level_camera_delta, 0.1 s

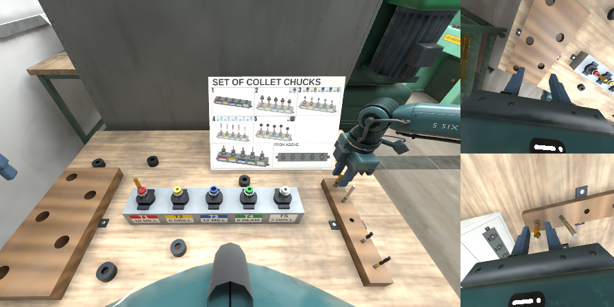R 317 437 355, 0 100 -1, 1 -1 -100, 29. L -442 275 226, 0 100 0, 95 0 30, 50. Base. Head 0 44. Camera 508, 0 69 72, 100 0 0

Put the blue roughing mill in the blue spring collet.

R500500500500500500472 B500500500
